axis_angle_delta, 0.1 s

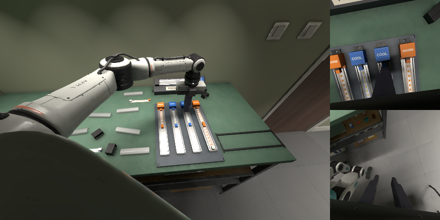R 256 -401 153, 1 0 -100, 8 -100 0, 38. L 594 166 35, -2 0 -100, 56 -83 -1, 0. Base. Head 30 46. Camera 135 38 499, 61 35 -72, 50 -87 0

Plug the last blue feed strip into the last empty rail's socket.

right position: 0.3 0.1 0.0; rotation: -0.42 0.91 0.00 0.3
left position: 0.1 0.2 0.1; rotation: 0.19 -0.93 0.30 1.7
base: 0.1 0.0 0.0
